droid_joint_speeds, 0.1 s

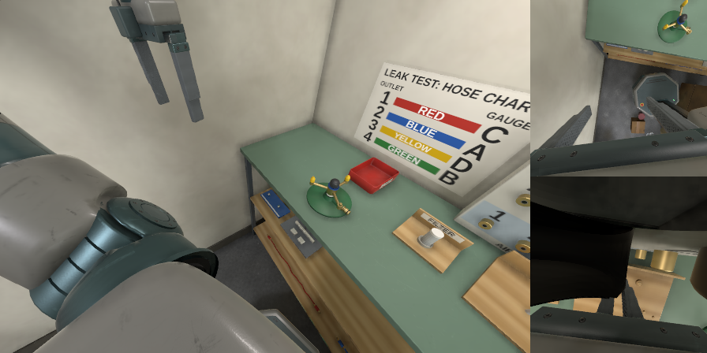R joints 92 61 -83 103 -87 98 -120, 574 -399 77, 0 1 -100, -31 -95 -1, 14. L joints 27 125 5 122 136 -98 29, 289 448 327, 0 0 -100, 0 -100 0, 128. Torso joints 580. Base. Camera 116 52 488, 55 46 -70, 64 -77 0

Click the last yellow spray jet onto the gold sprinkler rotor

[0.14, -0.23, 0.10, 0.17, 0.17, 0.16, 0.44, 1.00, 0.00, 0.00, 0.00, 0.00, 0.00, 0.00, 0.00, 0.00, 0.000, 0.000, 0.000, 0.00]
